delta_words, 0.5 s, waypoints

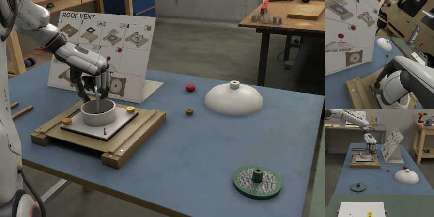R -232 456 942, 0 100 1, 100 0 7, 14, tips 20 41 177, 24 88 178, 9 63 99, -14 59 88, -31 58 80. Base. Camera 526, -2 47 88, 100 4 0

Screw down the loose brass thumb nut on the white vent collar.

R right 0 close 14t489516499i512485498m500500500r500500500l500500499 B500500500
